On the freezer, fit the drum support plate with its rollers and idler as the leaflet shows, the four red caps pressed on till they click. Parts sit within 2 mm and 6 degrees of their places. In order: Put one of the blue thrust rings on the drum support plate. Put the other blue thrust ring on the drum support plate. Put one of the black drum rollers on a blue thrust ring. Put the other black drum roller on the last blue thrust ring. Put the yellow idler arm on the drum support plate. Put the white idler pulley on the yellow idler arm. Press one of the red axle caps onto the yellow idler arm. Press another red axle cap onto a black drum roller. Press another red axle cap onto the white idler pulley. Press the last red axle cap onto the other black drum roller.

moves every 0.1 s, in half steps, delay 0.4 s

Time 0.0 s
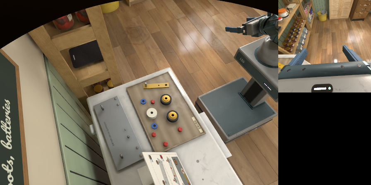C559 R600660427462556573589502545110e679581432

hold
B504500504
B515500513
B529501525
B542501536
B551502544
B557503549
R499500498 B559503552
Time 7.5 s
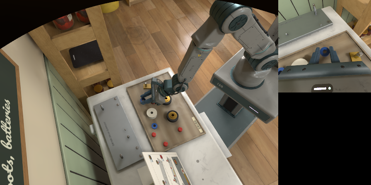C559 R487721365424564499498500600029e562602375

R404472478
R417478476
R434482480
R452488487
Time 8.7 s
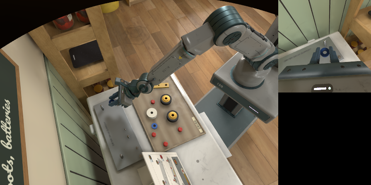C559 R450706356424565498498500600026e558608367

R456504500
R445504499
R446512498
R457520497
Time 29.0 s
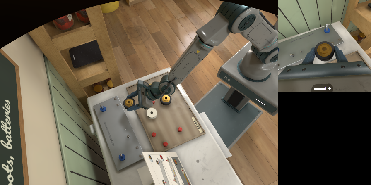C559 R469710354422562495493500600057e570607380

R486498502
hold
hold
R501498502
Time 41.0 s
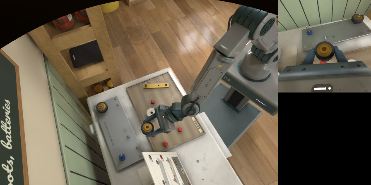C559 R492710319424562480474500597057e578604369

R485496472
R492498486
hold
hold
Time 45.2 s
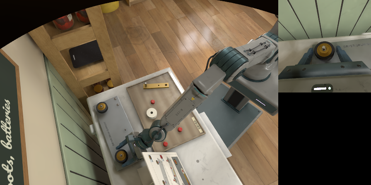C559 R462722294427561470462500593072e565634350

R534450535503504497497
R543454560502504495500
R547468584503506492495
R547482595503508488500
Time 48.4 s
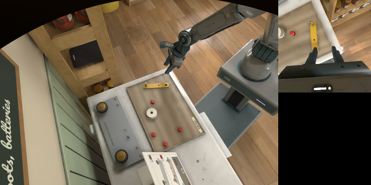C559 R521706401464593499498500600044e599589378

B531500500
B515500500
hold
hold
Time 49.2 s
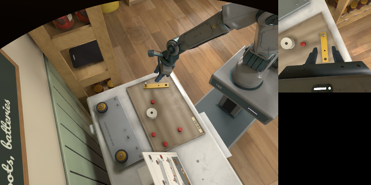C559 R508706390464593499498500600044e586589366

hold
R499516498
R501534497
R501554497
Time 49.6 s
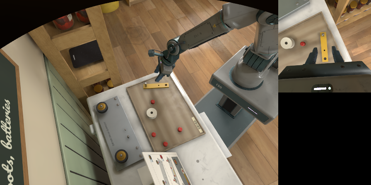C559 R508706390464593499498500600044e586589366

R500566496
R500566496500502500500
R501556497
R502542499
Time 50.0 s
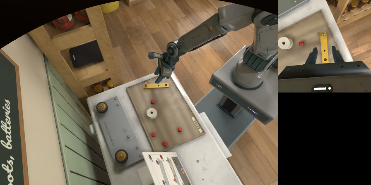C559 R508711389464593499498500600044e584590367

R502528499
R500514500
hold
R500500500499500498460
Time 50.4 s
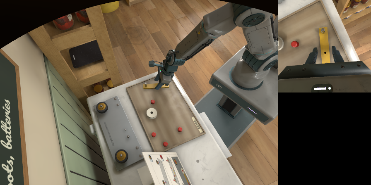C559 R508725389464593500499500600044e571595373

R500500500499500498460
R500500500500500500460
hold
hold
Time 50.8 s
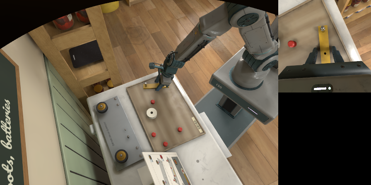C559 R508727389464593500499500600044e570595373

hold
hold
hold
R500486500
R498468496
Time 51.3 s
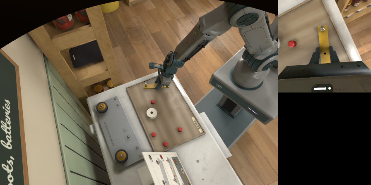C559 R508727389464593499499500600028e570595373

R489454476501506502500
R481452454501514502500
R475466435500524500500
R471480426498534501500
R470490428498538501500
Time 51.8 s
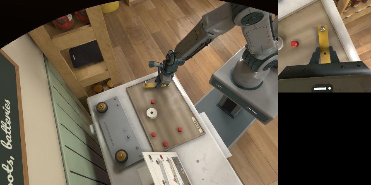C559 R508722388465593500499500600028e572594373

R472496434501536502500
R476498438501536502500
R477500440498536501500
R479502444498536501500
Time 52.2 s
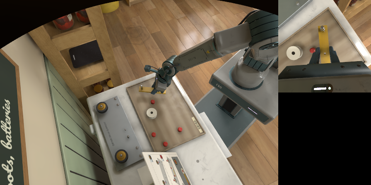C559 R501716373466594508523500597028e581600345

R480502446500538500500
R479502444500538500500
R479502444498536501500
R479502444498536501500
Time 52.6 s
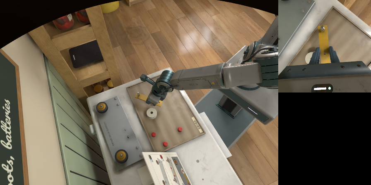C559 R496716360469594517549500587028e585616324

R478500442500536500500
R477502434500536500500
R476502432498536501500
R476502436498530501500
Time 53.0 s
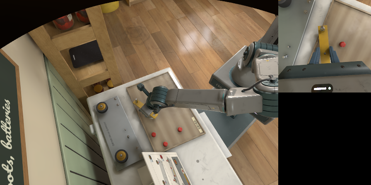C559 R492717349474594524569500572028e586628314

R479502444500524500500
R485502456500518500500
R489500470501510502500
R494498487
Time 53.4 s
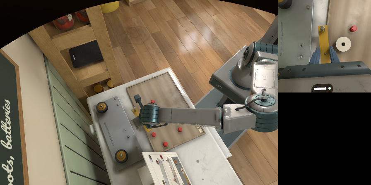C559 R486717333483593531587500549028e582644308

hold
R500498500498500501500
hold
R498500501
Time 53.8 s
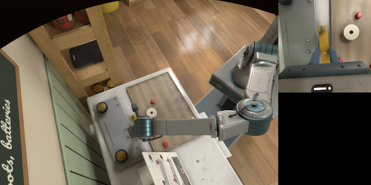C559 R483717327485593533591500541028e579649308

R486500504
R470500507
R450500512500502500500
R439500515
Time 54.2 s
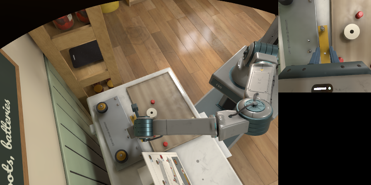C559 R483717327485593532591500541028e579648308

R439502517
R449506514500500500500
R467510509
R480512505
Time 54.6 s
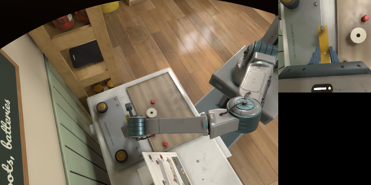C559 R473717329486593533592500540028e569652313

R492512501
R498510501
R500508500
R502508499
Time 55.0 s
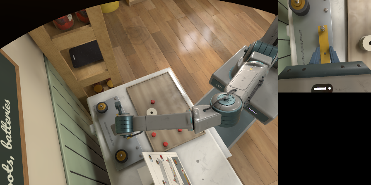C559 R465719331486593533592500540028e562655318

R500508500
R499510498
R499514498
R499518498
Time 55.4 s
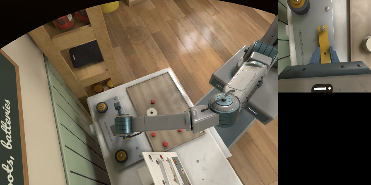C559 R465722331486593533592500540028e561657319

R499522498
R499524498
hold
hold
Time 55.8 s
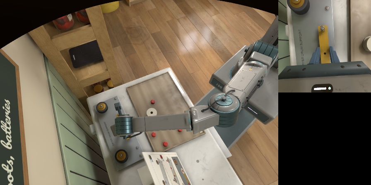C559 R465722331485593533592500540028e561657318

hold
R500514500
R500506500
R501500497
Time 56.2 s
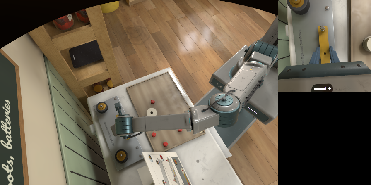C559 R465722331485593533592501540028e561657318

R501496497
R501494497
hold
R500502500
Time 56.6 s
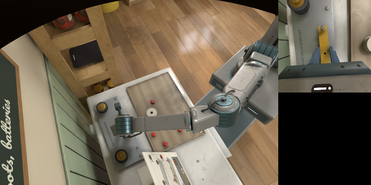C559 R465722331485593533592500540028e561657318

R500506500
R500508500
R500510500
R500510500
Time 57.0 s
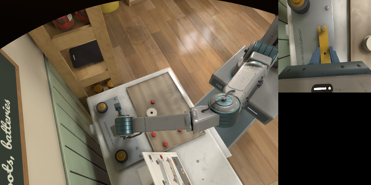C559 R465722331486593533592500540028e561657318

R500508500
hold
hold
hold
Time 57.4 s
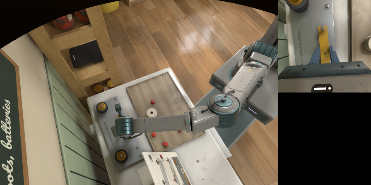C559 R465724331485593533592500540028e561658318

R500502500497502499514
R499500498
hold
R500496500
R502486499
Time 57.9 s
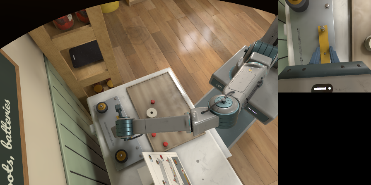C559 R465724331485593534592500540028e561659318

R505474498500498500500
R515462500503494501500
R526456504505488502500
R534464511509480505500
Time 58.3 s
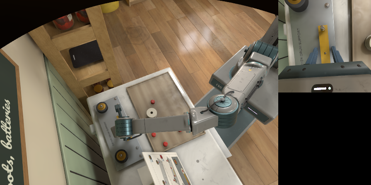C559 R465724330486593533592500539042e560658318

R538478516512474508507
R536488517513470509500
R533492514513468509508
R531496515513468509500
